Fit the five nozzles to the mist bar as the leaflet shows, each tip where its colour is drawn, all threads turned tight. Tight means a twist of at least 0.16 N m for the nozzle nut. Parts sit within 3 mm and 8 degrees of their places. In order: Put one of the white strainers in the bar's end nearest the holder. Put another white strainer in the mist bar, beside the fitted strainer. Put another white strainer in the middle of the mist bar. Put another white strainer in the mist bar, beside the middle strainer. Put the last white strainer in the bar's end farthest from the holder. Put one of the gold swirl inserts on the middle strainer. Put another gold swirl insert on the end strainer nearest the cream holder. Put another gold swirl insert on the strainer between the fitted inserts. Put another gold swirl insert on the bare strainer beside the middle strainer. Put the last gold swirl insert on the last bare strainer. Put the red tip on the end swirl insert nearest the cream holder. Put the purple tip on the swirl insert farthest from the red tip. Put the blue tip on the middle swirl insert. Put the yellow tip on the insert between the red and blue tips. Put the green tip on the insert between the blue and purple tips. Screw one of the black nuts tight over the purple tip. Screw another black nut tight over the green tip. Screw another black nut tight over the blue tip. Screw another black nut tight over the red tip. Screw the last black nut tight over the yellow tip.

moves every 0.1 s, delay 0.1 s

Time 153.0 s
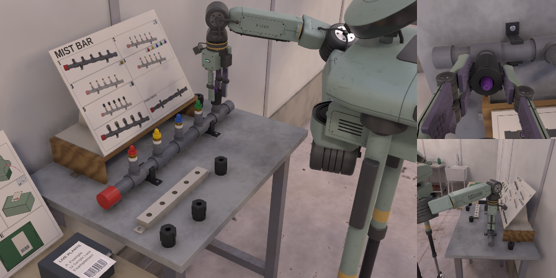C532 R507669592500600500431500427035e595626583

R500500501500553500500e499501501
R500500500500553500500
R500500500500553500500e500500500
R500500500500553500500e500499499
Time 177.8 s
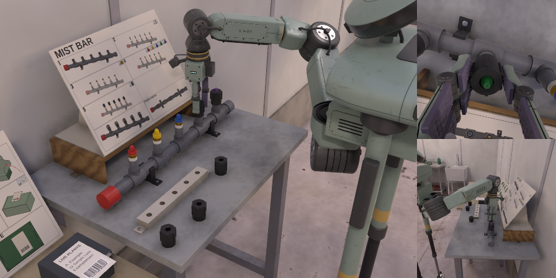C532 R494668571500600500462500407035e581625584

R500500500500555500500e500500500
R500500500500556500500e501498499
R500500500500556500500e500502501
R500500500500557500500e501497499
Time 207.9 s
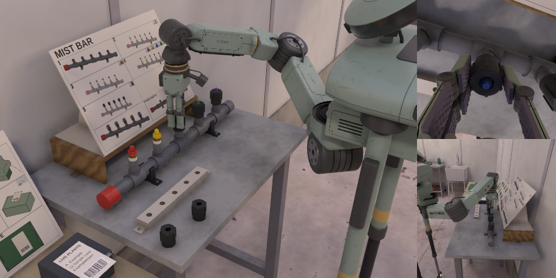C532 R480668550500600500526500596035e559633585

R500500500500540500500e508483495
R500500500500552500500
R500500500500556500500e508482493
R500500500500556500500e504492497
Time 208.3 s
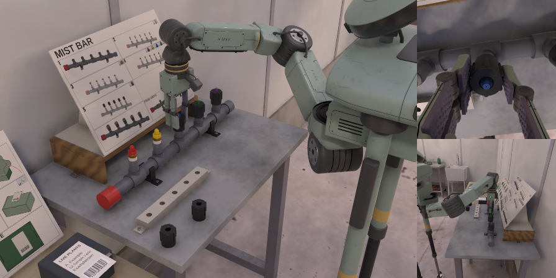C532 R480668550500600500575500567035e561628583

R500500500500555500500e501497499
R500500500500556500500e501499500
R500500500500557500500e499502501
R500500500500556500500e500499499
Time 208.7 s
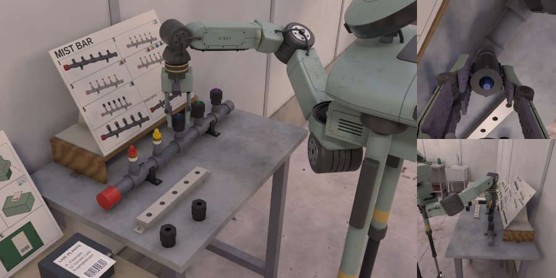C532 R480669550500600500600500494035e562626583

R500500500500557500500e500500500
R500500500500556500500e500498499
R500500500500555500500e498502501
R500500500500556500500e498503501
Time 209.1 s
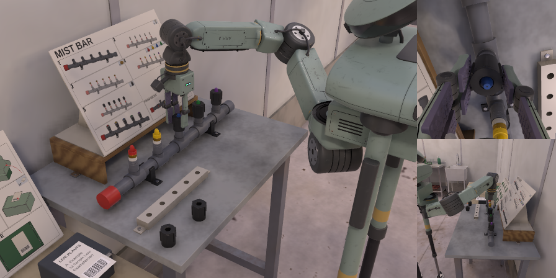C532 R480669550500600500564500423035e563626583

R499500500500556500500e499501500
R499500500500556500500e500498499
R499500500500556500500e500498499
R500500500500557500500e499502501
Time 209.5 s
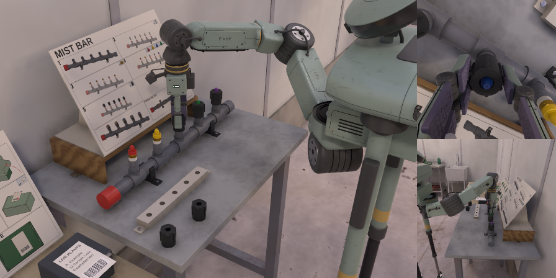C532 R480669550500600500489500401035e562626583

R500500500500557500500e500499499
R500500500499556500500e500500500
R499500500499556500500e501498499
R499500500500556500500e499503501
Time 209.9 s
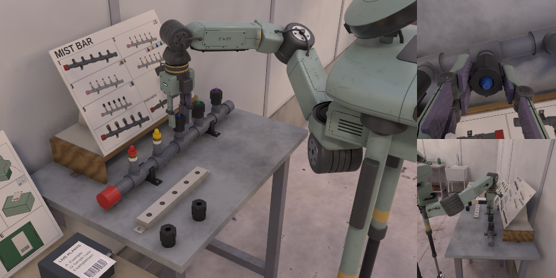C532 R480669550500600500421500439035e562626583

R500500500500557500500e501498499
R500500500500556500500e499500500
R500500500500557500500e502496499
R500500500500557500500e500500500
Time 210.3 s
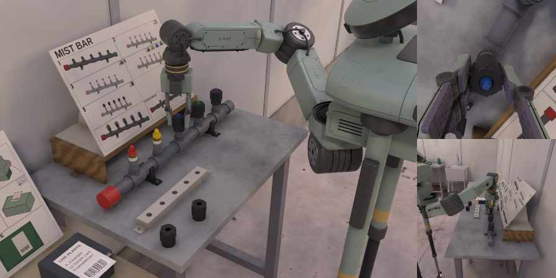C532 R480669550500600500401500515035e562625582

R500500500500555500500
R500500500500537500500e502493497
R500500500500517500500
hold
